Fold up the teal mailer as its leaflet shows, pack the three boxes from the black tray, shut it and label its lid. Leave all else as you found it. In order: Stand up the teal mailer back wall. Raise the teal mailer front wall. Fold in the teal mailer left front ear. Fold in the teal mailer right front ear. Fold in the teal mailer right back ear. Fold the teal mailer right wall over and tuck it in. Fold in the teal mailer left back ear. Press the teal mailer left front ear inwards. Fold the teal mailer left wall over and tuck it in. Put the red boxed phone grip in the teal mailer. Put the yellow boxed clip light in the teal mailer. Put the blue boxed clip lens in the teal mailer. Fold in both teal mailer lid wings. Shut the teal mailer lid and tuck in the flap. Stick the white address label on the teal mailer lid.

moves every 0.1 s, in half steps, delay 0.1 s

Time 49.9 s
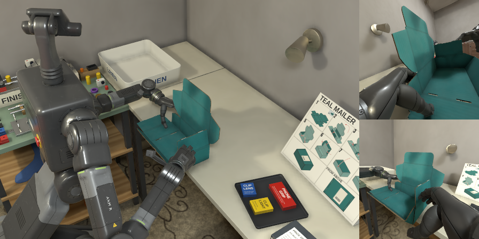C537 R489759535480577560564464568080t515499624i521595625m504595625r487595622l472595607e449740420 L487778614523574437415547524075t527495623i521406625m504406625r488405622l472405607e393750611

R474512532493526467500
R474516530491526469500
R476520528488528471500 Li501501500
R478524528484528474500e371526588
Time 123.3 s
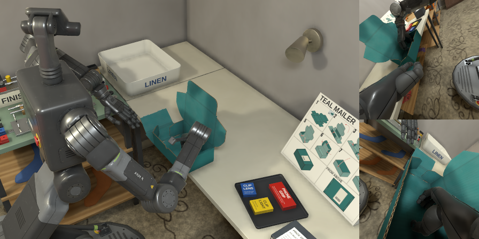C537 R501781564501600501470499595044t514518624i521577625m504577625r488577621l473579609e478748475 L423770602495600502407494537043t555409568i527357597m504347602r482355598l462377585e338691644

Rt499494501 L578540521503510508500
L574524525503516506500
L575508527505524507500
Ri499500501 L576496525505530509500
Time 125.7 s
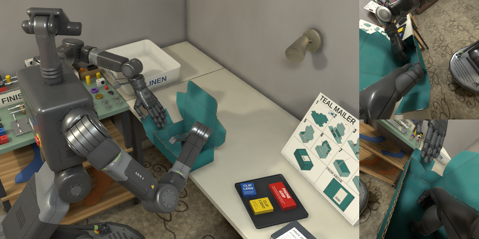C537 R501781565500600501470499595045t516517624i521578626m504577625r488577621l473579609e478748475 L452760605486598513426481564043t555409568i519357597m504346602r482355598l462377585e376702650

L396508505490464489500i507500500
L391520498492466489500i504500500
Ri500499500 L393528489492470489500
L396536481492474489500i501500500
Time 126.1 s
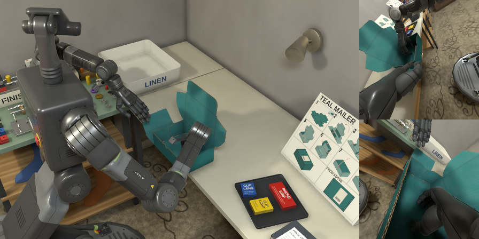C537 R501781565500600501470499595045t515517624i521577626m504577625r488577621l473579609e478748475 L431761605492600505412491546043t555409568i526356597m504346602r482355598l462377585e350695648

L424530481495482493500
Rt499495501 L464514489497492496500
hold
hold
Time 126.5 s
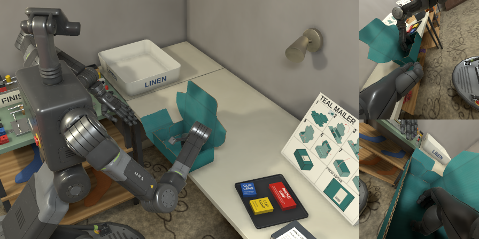C537 R501781565501600501470499595044t515518624i521577626m504577625r488577621l473579609e478748475 L419766602497600501407497537043t555409567i527357597m504346602r482355598l462377585e334686643

R501530492
L504500499
hold
R501528492
Ri500500499
hold
Ri500501500
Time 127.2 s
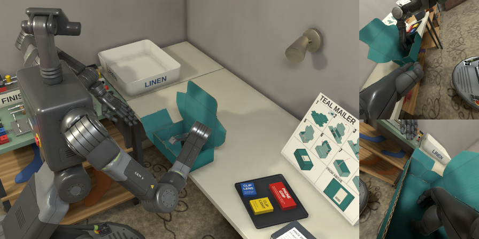C537 R501781565501600501470499595044t515517624i521576625m504577625r488577621l473579609e478748475 L419766603497600501407497537043t555409567i527357597m504346602r482355598l462377585e334686643

Rt499494500
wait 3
R501528492
Le498500500
Le498500500
Rt500495501 Le500500500
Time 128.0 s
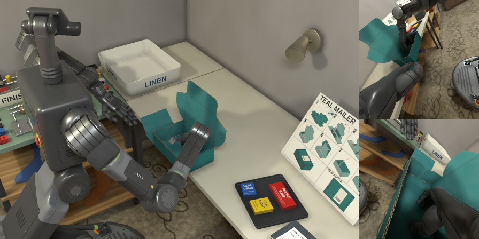C537 R501781565500600501470499595045t515517624i521577625m504577625r488577621l473579609e478748475 L419766603497600501407497537043t555410567i527357597m504346602r482355598l462377585e334686643

Le500498500
Le500498500
Le500500500
Rt500496502 Le500500500
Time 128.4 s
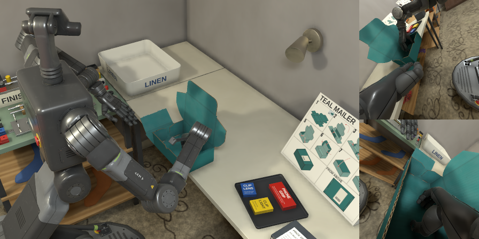C537 R501781565500600501470499595045t515517624i521577625m504577625r488577621l473579609e478748475 L419766603497600501407497537043t555409568i527357597m504346602r482355598l462377585e335686643

Le482526488
Le476532485
Le470546478
Le459560470
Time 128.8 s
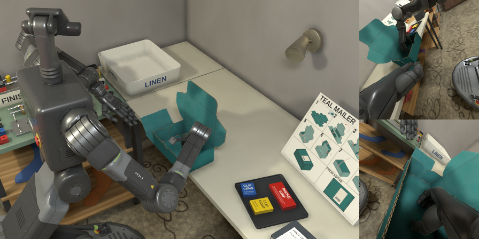C537 R501781565501600501470499595044t516518625i521577625m504577625r488577621l473579609e478748475 L419766602497600501407497538043t555410567i527357597m504346602r482355598l462377585e335687643

Le449576459
Le437594445
L492500517502492502500e431606431
L489502520500490502500t507505505i498517515m500525518r503526518l504511511e432608423
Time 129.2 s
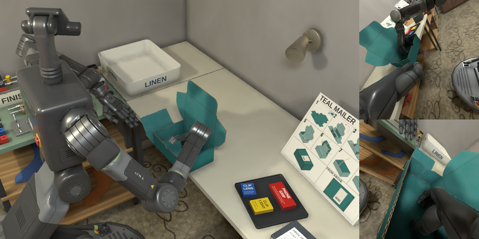C537 R501781565501600501470499595044t516518625i521577625m504577625r488577621l473579609e478748475 L421766600498600500408498540043t555409568i527356597m504346602r482355598l462377585e333695641

Rt499494500 L490504516492484499500t516522521i495547528m500562524r505547523l510530522e441580430
L498504502481478495500t510545540i495543524m499547519r505540518l509522517
R501530492 L507504495473474492500t483566549i497531513m500529506r503524506
L507508495471472492500t449568537m500509499r501510502l502503502
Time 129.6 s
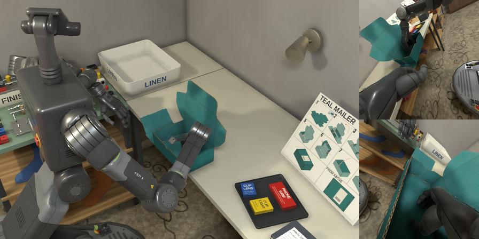C537 R501781565501600501470499595045t515517624i521577625m504577625r488577621l473579609e478748475 L419766602499600494405501531019t570429588i522394622m504397626r487395620l470400604e322710629

L507508495471474492500t449550518l501503502
L507508495471474492500l501503502
L507508495471474492500m500501500
L507508495471472492500t496503499
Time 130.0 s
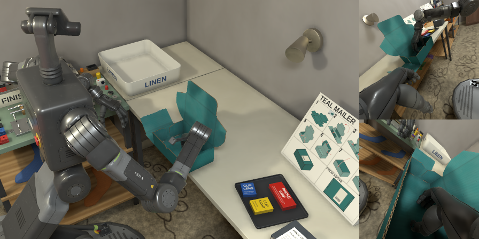C537 R501781565501600501470499595045t515517624i521577625m504577625r488577621l473579609e478748475 L420768600508597475401511513077t519498625i521405626m504406625r488405622l472404606e317714621

L507510495471472492500t497501499
L509510495471472492500t499500499
L510512497471474492500
Rt500495501 L512512496470474490500t501500500
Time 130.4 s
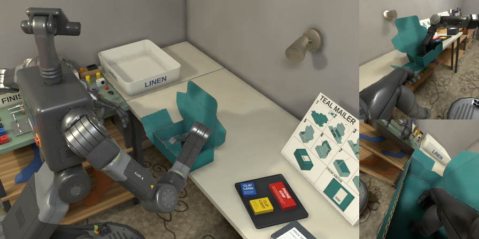C537 R501781565501600501470499595045t515517624i521577625m504577625r488577621l473579609e478748475 L421769599519589459402517491080t514500624i521406626m504406625r488405622l472404607e312719613

L514514498472474490500
L516516498473474492500
Ri500499500 L518518499471474492500
Rt500496502 L520520501471474492500
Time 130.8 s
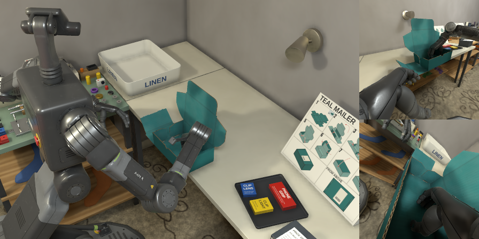C537 R501781565501600501470499595045t515517624i521577625m504577625r488577621l473579609e478748475 L423772598533578447406520471080t515500624i521406626m504406625r488405622l472404607e311724605

L523520503471472492500
L523520505471474492500
L525522504471474492500
Rt500495501i500501500 L527524506471474492500
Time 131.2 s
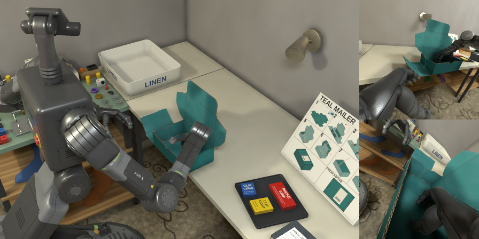C537 R501781565501600501470499595044t515518625i521576625m504577625r488577621l473579609e478748475 L427775598547564440414517451080t515500624i521406626m504406625r488405622l472404607e312731596

L529524506471472492500
Rt500494500 L534522509473474492500
L543516516479482493500
L552510525487490494500
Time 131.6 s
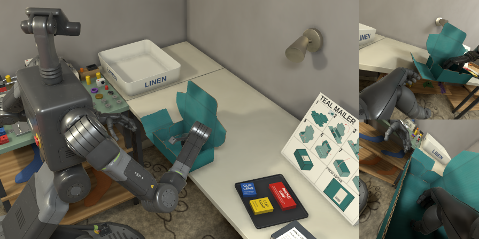C537 R501781565501600501470499595044t515518625i521577625m504577625r488577621l473579609e478748475 L433779599561549438425510434080t515500624i521406626m504406625r488405622l472404607e316739587

Rt500494501 L553504531
L549502531500502498500
L533500521
hold
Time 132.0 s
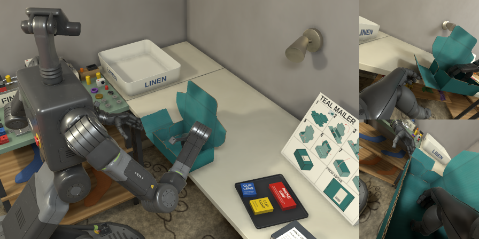C537 R501781565501600501470499595045t516517624i521577625m504577625r488577621l473579609e478748475 L442780604565543438428508431080t515500624i521406626m504406625r488405622l472404607e324745590

hold
hold
hold
L506488501508512503500
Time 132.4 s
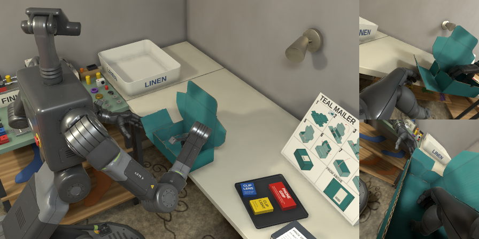C537 R501781565501600501470499595045t515517624i521577625m504577625r488577621l473579609e478748475 L444780605565543437428509431080t515500624i521406626m504406625r488405622l472404607e325746591

L510476501515522504500
Rt500494501 L514466502519530503500
L514466498519530503500
L514466498522528501500i500500499
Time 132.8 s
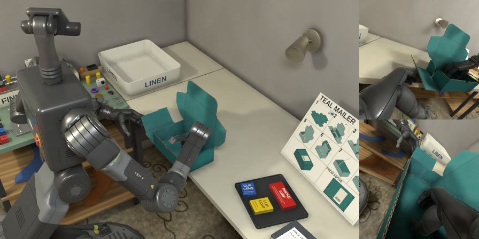C537 R501781565501600501470499595045t515517624i521577625m504577625r488577621l473579609e478748475 L445777605557549434420513441080t515500624i521406626m504406625r488405622l472404607e326744599

L515466494524526500500
L519466489526524500500
L522466485528520498500
L525466480532518495500
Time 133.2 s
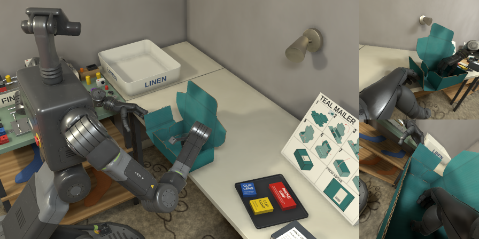C537 R501781565501600501470499595045t515517624i521577625m504577625r488577621l473579609e478748475 L446772605546558433412519457080t515500624i521406625m504406625r488405622l472404607e329741609

L523468478529514494500
L518478485520510497500
L509490493508504499500
hold
